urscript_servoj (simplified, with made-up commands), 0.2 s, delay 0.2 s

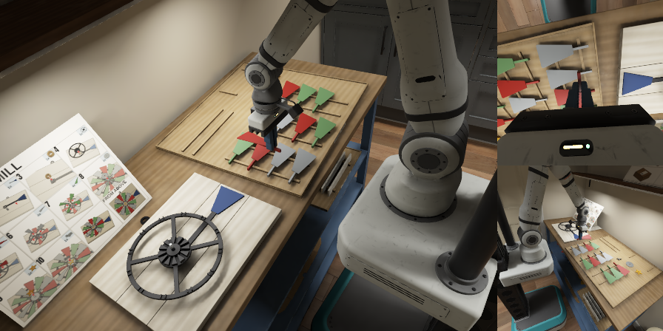R joints -10 12 131 0 36 9, 428 66 115, 1 0 -100, -2 100 0, 5. Torso joints 512. Base. Camera -30 615 744, 51 -50 -70, -78 -61 -13
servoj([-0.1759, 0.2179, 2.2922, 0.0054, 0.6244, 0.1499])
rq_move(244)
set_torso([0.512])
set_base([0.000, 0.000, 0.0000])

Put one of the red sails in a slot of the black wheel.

servoj([-0.3564, 0.2649, 2.2186, 0.0178, 0.6523, 0.0113])
rq_move(255)
